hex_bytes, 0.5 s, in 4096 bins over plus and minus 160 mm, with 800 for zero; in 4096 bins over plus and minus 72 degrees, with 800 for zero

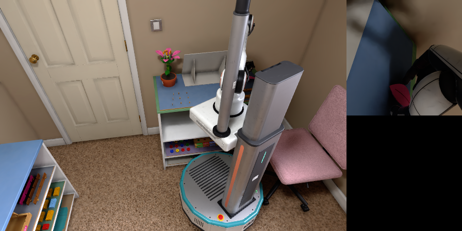R 599 982 1556, 49 86 -16, 30 0 95, 34, tips 22 28 177, 21 105 178, 9 62 105, -14 57 94, -31 55 84. Base. Camera 1766, -2 67 74, 100 4 0

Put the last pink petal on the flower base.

800800800800800800DB780187E8007FB776802800800800800800800800800800800800800
